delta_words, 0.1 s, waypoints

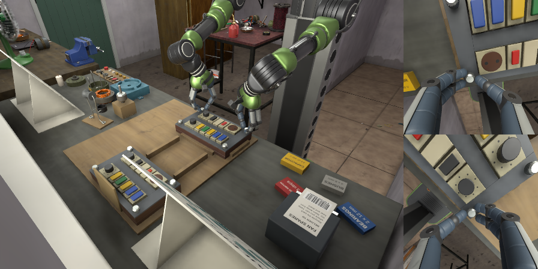R -9 492 867, 0 100 0, -98 0 -21, 14, tips 0 -16 145, 12 15 147, -12 15 147. L 143 491 718, 0 100 0, -50 0 87, 15, tips 0 16 145, 12 -15 146, -12 -16 147. Base. Camera 558, -2 59 81, 100 3 0

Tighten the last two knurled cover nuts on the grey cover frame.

R down 2 cw 1 close 14t500506499i500494500m500494500 L down 2 near 1 tipaway 0 close 9t500497500i500505500m500506499 B500500500
